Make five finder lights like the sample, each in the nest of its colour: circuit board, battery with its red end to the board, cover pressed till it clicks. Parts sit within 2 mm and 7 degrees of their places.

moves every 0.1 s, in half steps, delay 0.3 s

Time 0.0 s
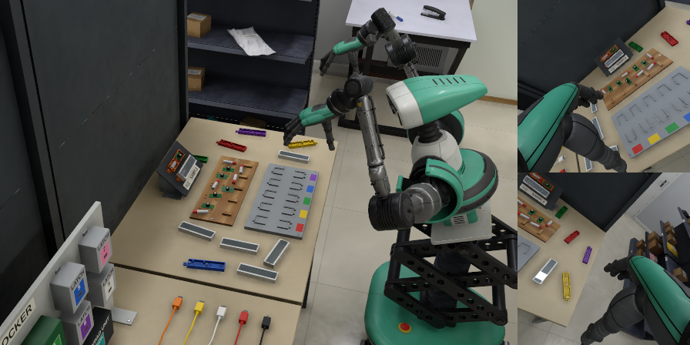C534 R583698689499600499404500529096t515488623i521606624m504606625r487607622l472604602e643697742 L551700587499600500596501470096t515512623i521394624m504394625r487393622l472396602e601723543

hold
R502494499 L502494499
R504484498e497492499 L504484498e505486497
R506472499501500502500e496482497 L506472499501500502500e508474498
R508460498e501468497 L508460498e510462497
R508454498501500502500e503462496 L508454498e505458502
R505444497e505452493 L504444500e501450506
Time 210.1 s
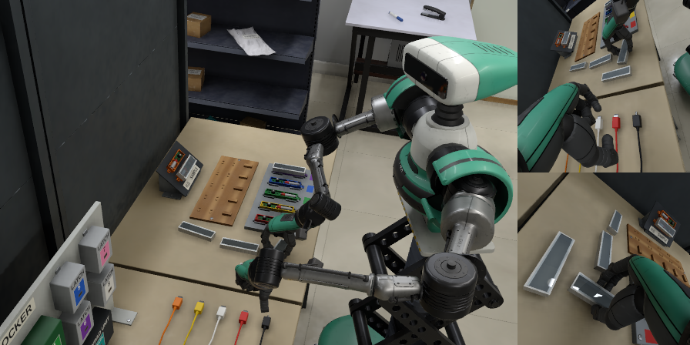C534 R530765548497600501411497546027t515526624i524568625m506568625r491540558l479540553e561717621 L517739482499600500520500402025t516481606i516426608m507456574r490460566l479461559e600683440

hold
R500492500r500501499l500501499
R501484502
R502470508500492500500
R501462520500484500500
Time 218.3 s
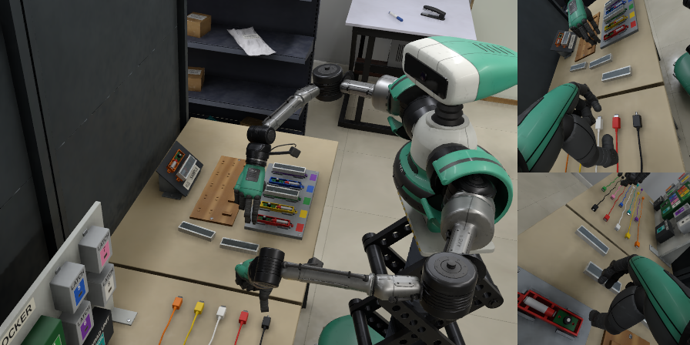C534 R512751569499600496476496403044t515517624i523577625m507577625r490540566l478539559e567693660 L517738482499600500520500402025t516481606i516426608m507456574r490460566l479461559e600683440

R487528478
R494524492
R500514500
hold
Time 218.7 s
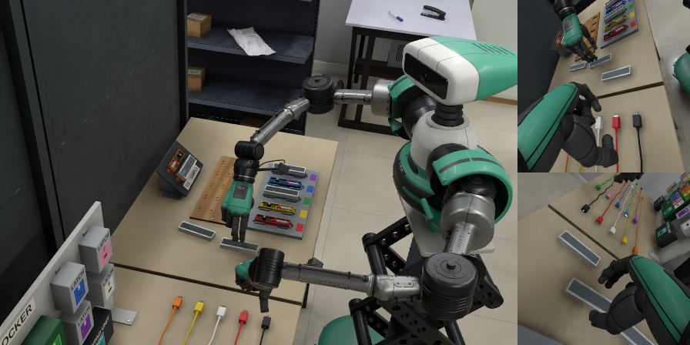C534 R505755555499600496476496403044t515517624i523577625m507577625r490540566l478539559e560696646 L517739482499600500520500402025t516481606i516426608m507456574r490460566l479461559e600683440

hold
hold
R500506500
R499514498500502500500
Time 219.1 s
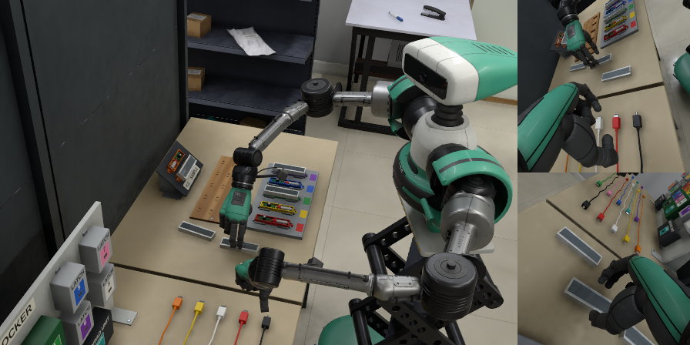C534 R504758554498600496476496403044t515517624i523577625m507577625r490540566l478539559e560697645 L517738482499600500520500402025t516481606i516426608m507456574r490460566l479461559e600683440

R499520498
R500522500t500503500i500498500m500498500
R500520500t500509500i500492500m500492500
R500516500t500512500i500489500m500489500
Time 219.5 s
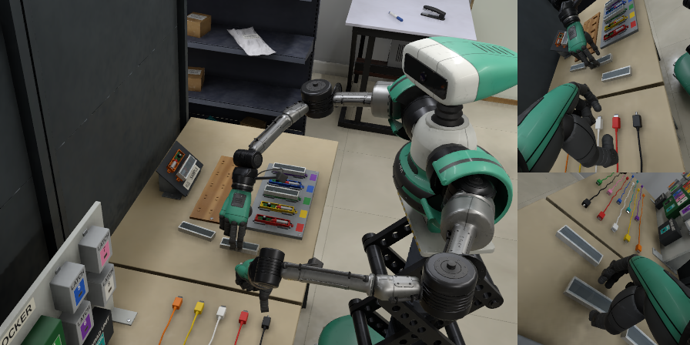C534 R504761554498600496475496403044t515517624i523577625m507577625r490540566l478539559e560698644 L517738482499600500520500402025t516481606i516426608m507456574r490460566l479461559e600683440

R500508500t500511500i500489500m500489500
Ri500489500m500489500
Rt500502499i500500499m499500499
Rt501507498i499500499m499500499r500501498l501500498
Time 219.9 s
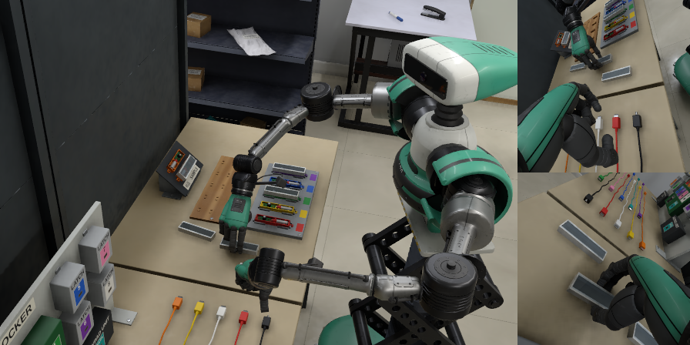C534 R504764554498600496475496403028t515526624i523569625m507569625r490540566l478539559e560700644 L517738482499600500520500402025t516481606i516426608m507456574r490460566l479461559e600683440

Rt502513496i499499498m499499497r500500497
Rt501511497i499497499m500497498l501501497
Rt501510498i500493499m500494498r500500497
Rr500500497l500500498
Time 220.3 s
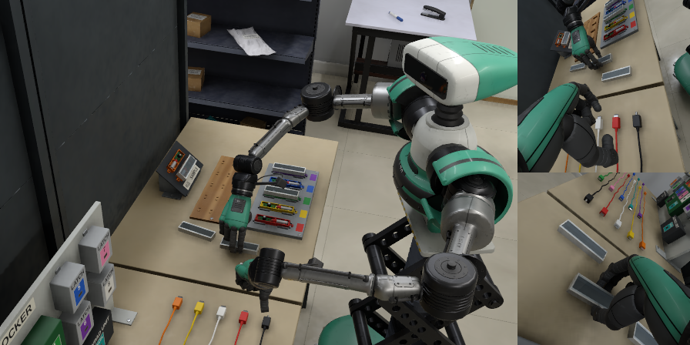C534 R504764554498600496475496403028t515526624i523568625m506568625r490540565l479539558e560700644 L517739482499600500520500402025t516481606i516426608m507456574r490460566l479461559e600683440

R500500500r500500497l500500498
Rr500500497l500500498
R500498500
R500490500t501511498i499495499m500495499r500501497l500501498
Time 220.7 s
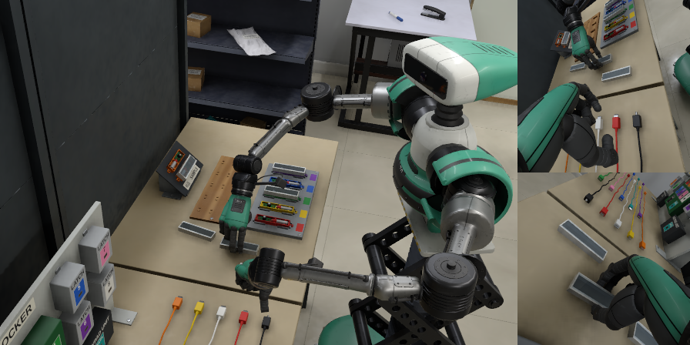C534 R504764554498600496475496403027t515526624i524567625m506568625r491540561l479540555e560700644 L517738482499600500520500402025t516481606i516426608m507456574r490460566l479461559e600683440

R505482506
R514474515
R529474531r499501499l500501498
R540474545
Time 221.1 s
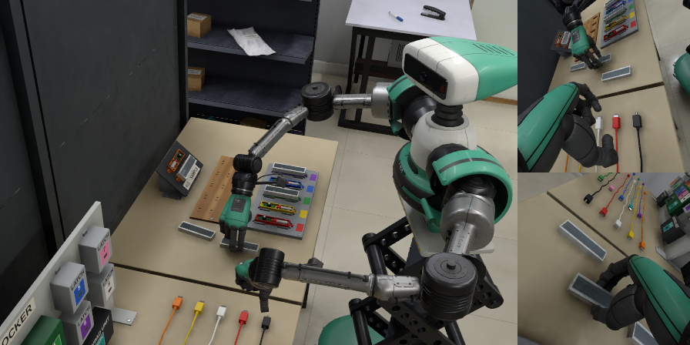C534 R504763554498600496475496403027t515526624i524568626m507568625r491541558l479541553e560699644 L517739482499600500520500402025t516481606i516426608m507456574r490460566l479461559e600683440

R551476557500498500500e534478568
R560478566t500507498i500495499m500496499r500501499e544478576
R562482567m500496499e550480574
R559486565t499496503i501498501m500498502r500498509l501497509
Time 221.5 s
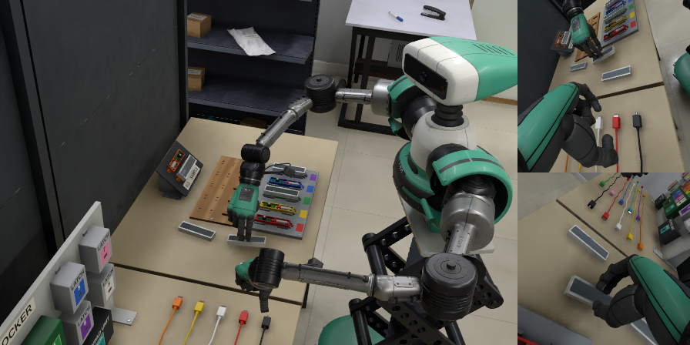C534 R510758561498600496475495403014t516534623i523563625m506564624r490542557l478542551e563697652 L517739482499600500520500402025t516481606i516426608m507456574r490460566l479461559e600683440

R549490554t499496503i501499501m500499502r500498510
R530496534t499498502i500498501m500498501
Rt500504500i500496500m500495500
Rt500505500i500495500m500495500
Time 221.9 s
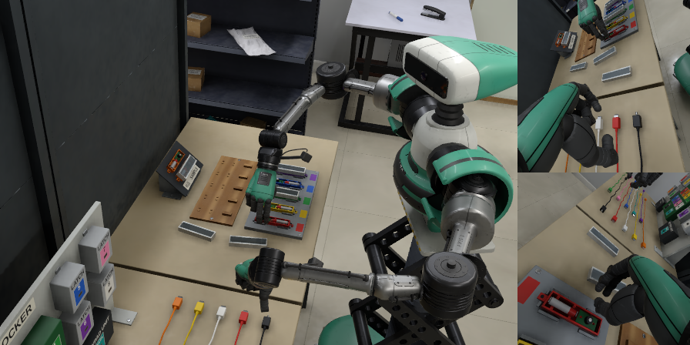C534 R523754575497600496476495403011t515535624i524560625m506560625r490540563l479539557e575693669 L517738482499600500520500402025t516481606i516426608m507456574r490460566l479461559e600683440

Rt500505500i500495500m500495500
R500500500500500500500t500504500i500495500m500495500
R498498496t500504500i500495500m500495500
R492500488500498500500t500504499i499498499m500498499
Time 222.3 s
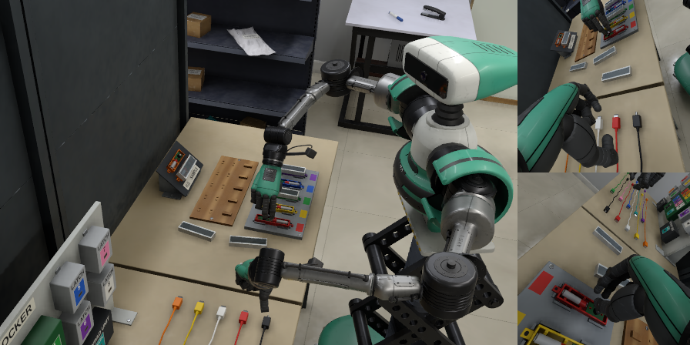C534 R525754577498600496476496403003t515538624i524556625m506556625r490540566l479539560e577693670 L517739482499600500520500402025t516481606i516426608m507456574r490460566l479461559e600683440

R481500476500494500500t501509497i499496498m499496498r500500498l500500498
R471502463500490500500t501513496i498494498m499494497r500500497l501500497
R461504452500486500500t501508497i499497499m500497498r500500498l501500498
R453504441500484500500t500494500i501508501m501509501l501500500
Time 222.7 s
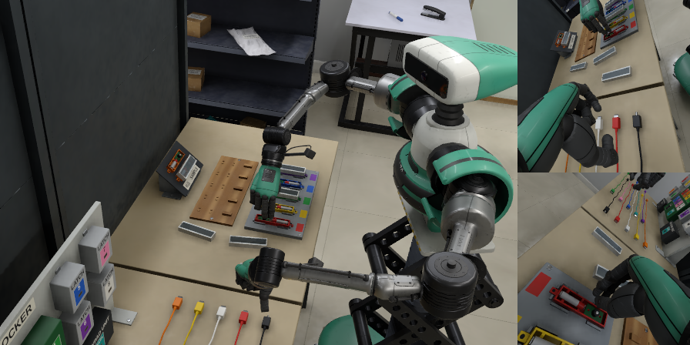C534 R524754575498600496477496403000t515542624i524552625m506552625r490540566l479539560e576693670 L517738482499600500520500402025t516481606i516426608m507456574r490460566l479461559e600683440

R453506441500484500500t500479501i501520501m501521501r500500502l500500502
R461508448500486500500t500474501i501521501m501524501
R473512464501490502500i499517499m500517500r500500502
R486514480
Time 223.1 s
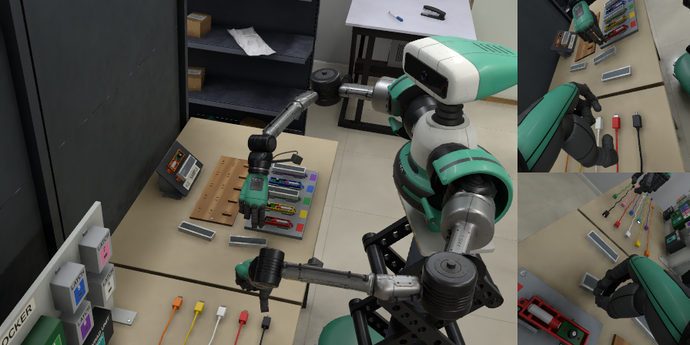C534 R515755565499600496487496401000t515542624i524555626m507555625r490540564l479539558e567695659 L517738482499600500520500402025t516481606i516426608m507456574r490460566l479461559e600683440

R495512494
R497506499
hold
hold
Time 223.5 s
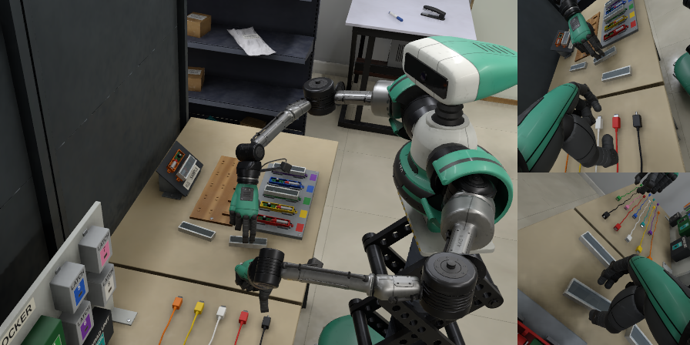C534 R510758558499600496493496400043t515518625i523576625m507576625r490540566l479539559e562699649 L517739482499600500520500402025t516481606i516426608m507456574r490460566l479461559e600683440

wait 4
R502498499
hold
hold
hold
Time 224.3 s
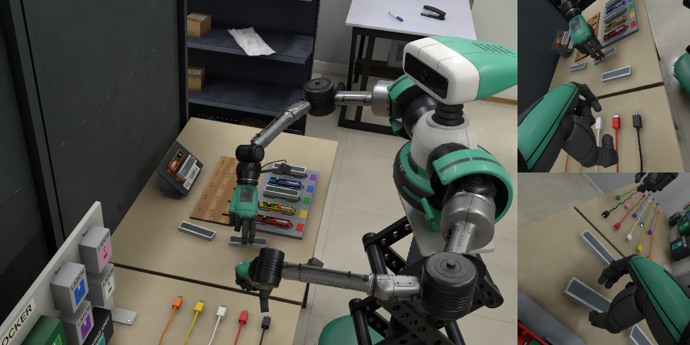C534 R510758558498600496493496400044t515517625i523576625m507576625r490540566l479539559e562699649 L517738482499600500520500402025t516481606i516426608m507456574r490460566l479461559e600683440

R498506501499500498500
R498514501499498498500e497502495
R500522500
R500524500t500504500i500498500m499497500
R500522500t500510500i500492500m499491500
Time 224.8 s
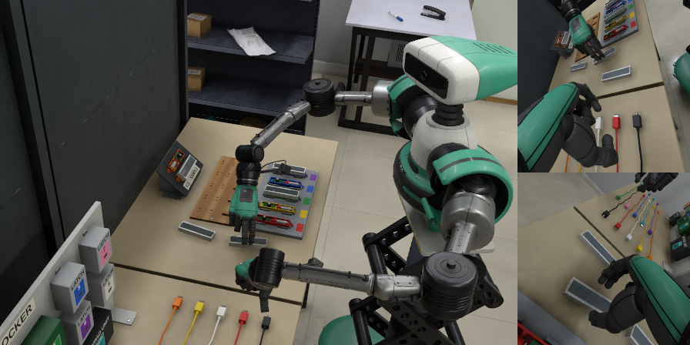C534 R510759558499600496493496400044t515517625i523576625m507577625r490540566l479539559e562699649 L517738482499600500520500402025t516481606i516426608m507456574r490460566l479461559e600683440

R500516500t500513500i500489500m500488500
R502510499t500512500i500489501m500488500
Rt500506500i500492500m500494500
Rt500505498i500500499m500499498
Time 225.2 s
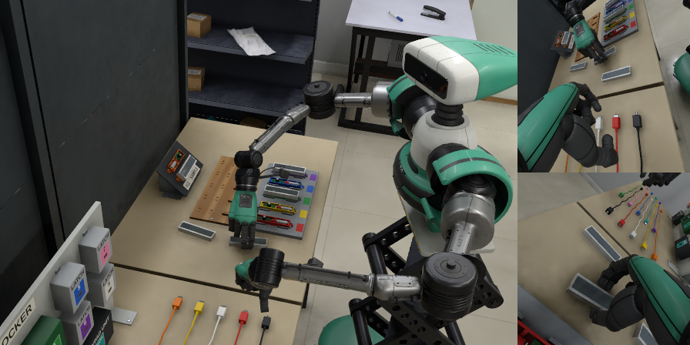C534 R510764558499600496493496400029t515525625i523569625m506569626r490540566l479539559e562701647 L517738482499600500520500402025t516481606i516426608m507456574r490460566l479461559e600683440

R501504502t501510496i500499498m500498497r500500497l500501498
Rt501514496i499498498m500496497l500500497
Rt501512497i499496499r500500497
Ri499495499m500494499r500500497l501500497
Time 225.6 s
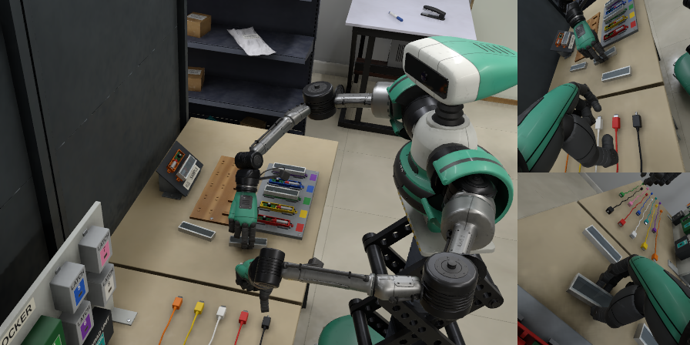C534 R510764558499600496493496400028t515525625i524568626m506567626r490540566l479539559e562701647 L517738482499600500520500402025t516481606i516426608m507456574r490460566l479461559e600683440

Rr500500497
Rr500500497l501501498
Rr500500497l500500498
R500500500
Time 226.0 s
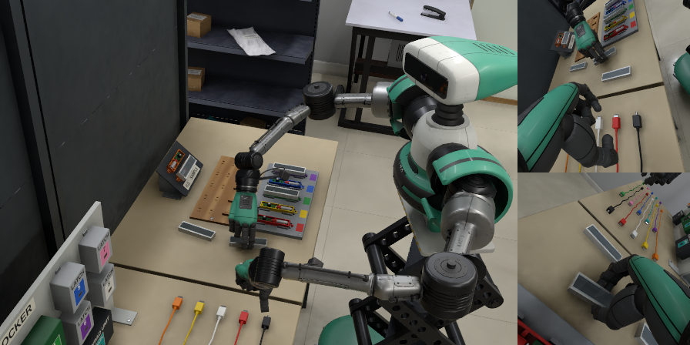C534 R510764558499600496493496400027t515527624i523568625m507568625r490540561l479539555e562701647 L517738482499600500520500402025t516481606i516426608m507456574r490460566l479461559e600683440

R500494500m499494498r500501497l500500498
R502486504
R509474513500504500500
R520468526500506500500r499501499l500501499
R535468543500510500500
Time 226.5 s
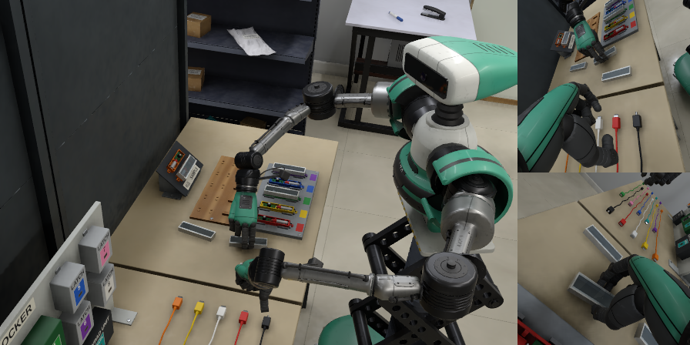C534 R510764558499600496494496400027t515527624i523568625m506568625r490540558l479540553e562701647 L517739482499600500520500402025t516481606i516426608m507456574r490460566l479461559e600683440

R548472557500514500500
R554476565499516498500r500502499l500501499e550472578
R554480565499514498500
R545486556499512498500
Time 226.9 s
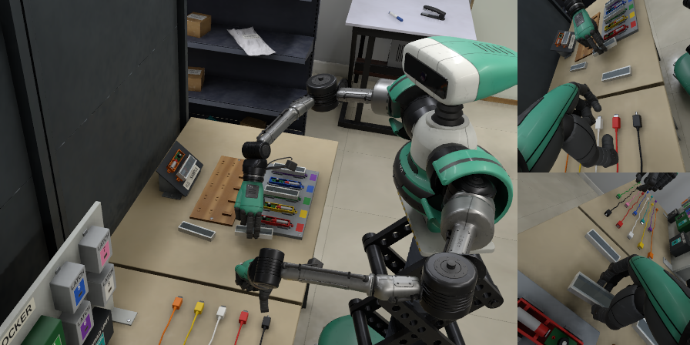C534 R515758565499600496488496401027t515527624i523568625m506568625r490541557l478541552e565698655 L517739482499600500520500402025t516481606i516426608m507456574r490460566l479461559e600683440

R537494542499510498500
R522504527502506499500
R512512514502504499500
hold
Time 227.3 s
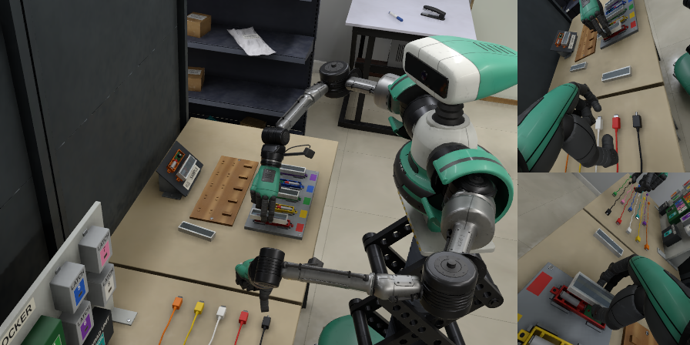C534 R525754577498600495478495403027t515527624i523568625m506568625r490543556l478541551e575693669 L517738482499600500520500402025t516481606i516426608m507456574r490460566l479461559e600683440

hold
hold
R500504500501496502500
R500508500499494503500
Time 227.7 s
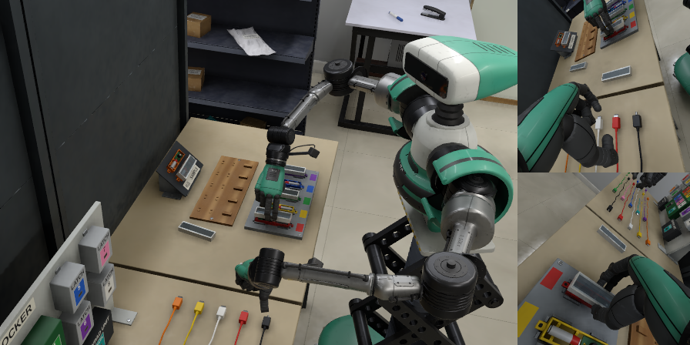C534 R527756580499600496476496403027t515527624i523568625m506568625r490543556l478541551e579693673 L517739482499600500520500402025t516481606i516426608m507456574r490460566l479461559e600683440

R500512500
R500512500
R500510500
R500508500
hold
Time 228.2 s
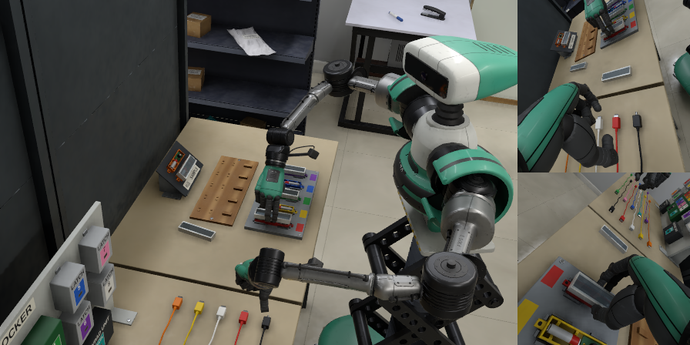C534 R527758579498600495478495403027t515527624i523568625m506568625r490543556l478541551e579694672 L517738482499600500520500402025t516481606i516426608m507456574r490460566l479461559e600683440

hold
hold
Rt502518495i499491498m500490497r500500501l500500501
Rt503528490i499486496m500485494
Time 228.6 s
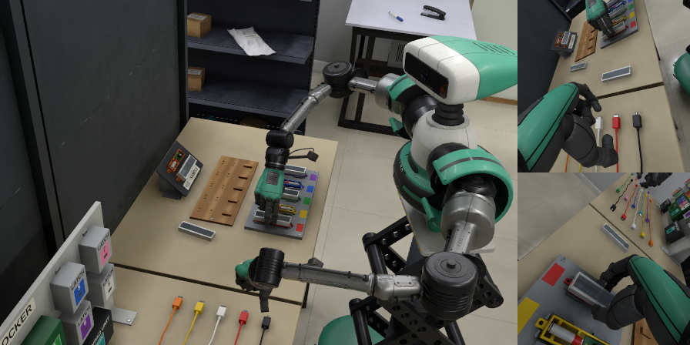C534 R527759579498600496478495402026t515527624i523568625m506567625r490543556l478541551e579695672 L517738482499600500520500402025t516481606i516426608m507456574r490460566l479461559e600683440

R500506500t503529490i498485496
R500510500t503530489m499485494r500500499
R503516501l501500499
R501520502
R501526502
R501530502
R501528502
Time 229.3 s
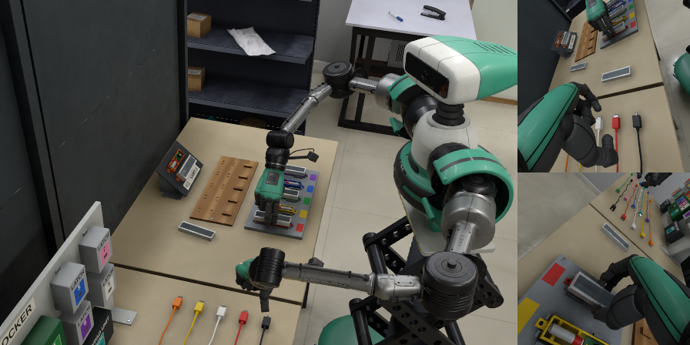C534 R527759579497600495478495403025t515527624i523567625m506567625r490543556l478541551e579695672 L518738482499600500520500402025t516481606i516426608m507456574r490460566l479461559e600683440

hold
R501518502
R501510502
R501502502
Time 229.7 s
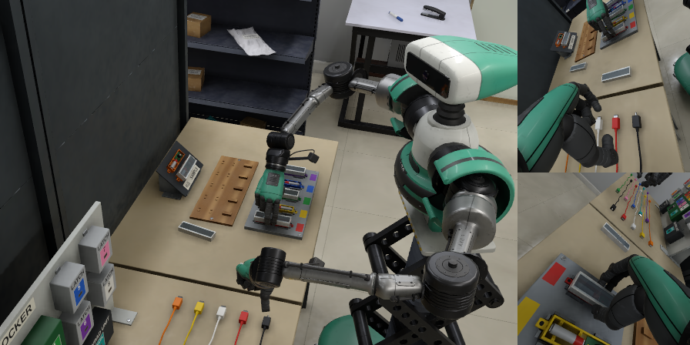C534 R527760579496600495478494403025t515527624i523567625m506567624r490543556l478541551e579695672 L518738482499600500520500402025t516481606i516426608m507456574r490460566l479461559e600683440

R501496502t502523492i500490497m500489496
R501496502t501508498i500496499m500496499
R501496502t500499500i499500500m500500499
R500496500t500499500i499501500m500501500
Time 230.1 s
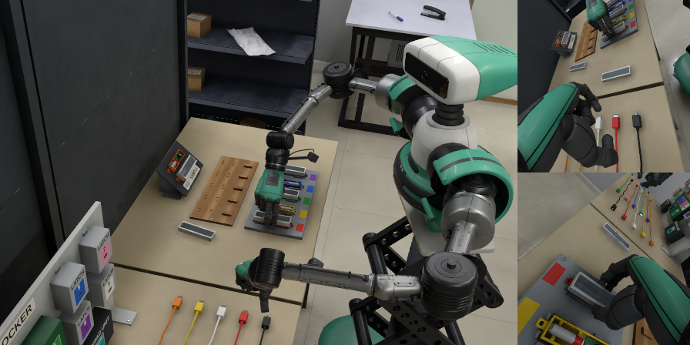C534 R527760579498600496478495402025t515527624i523567625m506567625r490543556l478541551e579695672 L517739482499600500520500402025t516481606i516426608m507456574r490460566l479461559e600683440

Rt500499500i500502500m500502500
Rt500499500i500502500m500502500
Rt500495500i500504500m500504500r500499501l500499501
Ri501504500m500504500r500499502l501497503
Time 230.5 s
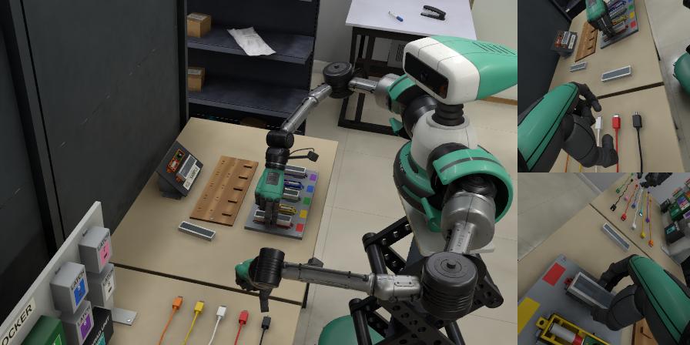C534 R527759580498600496478495402029t515524624i522569625m506568625r490543556l478541551e579695672 L517738482499600500520500402025t516481606i516426608m507456574r490460566l479461559e600683440

Rt500497500i501502500r500498506l500498505
Ri501501500r500499504
Rl500500503
Rr500498503l500501503
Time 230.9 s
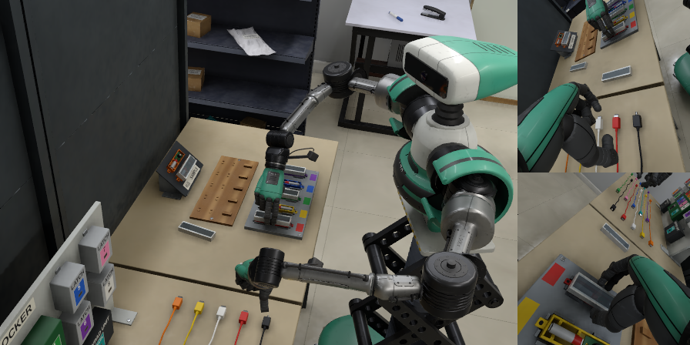C534 R527759580498600495478495403038t515520624i523573625m506573625r490542557l479539552e579695672 L517738482499600500520500402025t516481606i516426608m507456574r490460566l479461559e600683440

Rr500498503l500501503
Rr500499503l501500502
Rl501500501
R500498500r500501501l501500501
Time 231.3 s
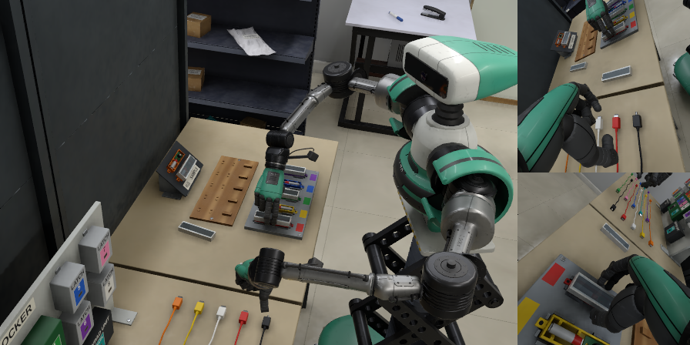C534 R527759580498600496478495402038t515520624i524573625m506573625r490540562l478539557e579695672 L517738482499600500520500402025t516481606i516426608m507456574r490460566l479461559e600683440

R500490500r500501501l500500501
R500478496r500501501e499488503
R497468481500502500500r500500501e488482493
R492466462t500497500i500503500m501503500r500500501
R486472436500502500500
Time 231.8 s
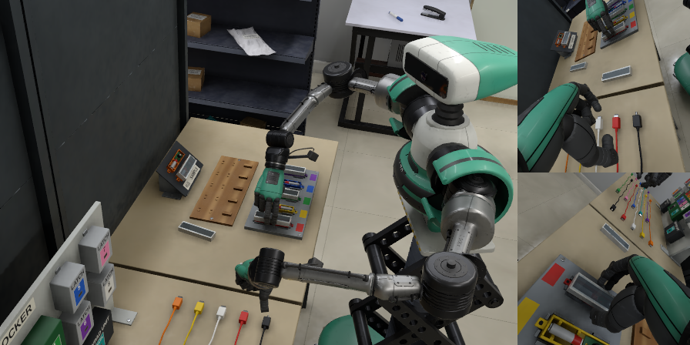C534 R527758579498600495478495403038t515520624i524573625m506573625r490540565l479540559e579694672 L517738482499600500520500402025t516481606i516426608m507456574r490460566l479461559e600683440

R482480415500504500500
R479490399500506500500
R477496391500506500500e440498414
R477500386e441498404
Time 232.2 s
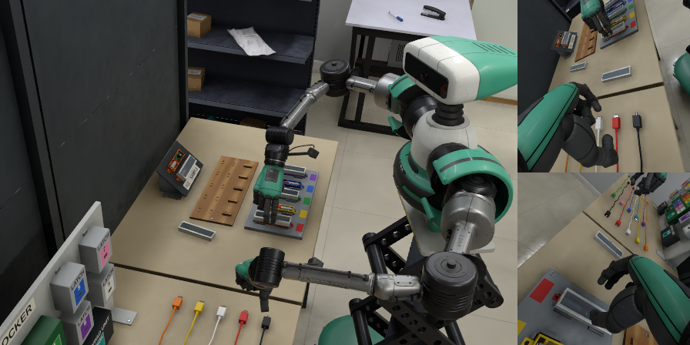C534 R526752572498600495477495403042t515518624i524575625m506575625r490540566l479539559e574692668 L517738482499600500520500402025t516481606i516426608m507456574r490460566l479461559e600683440

R477502386501504502500e451500401
R480506396501506502500e462506405
R482510409e473508415
R487524433498504501500e483514435
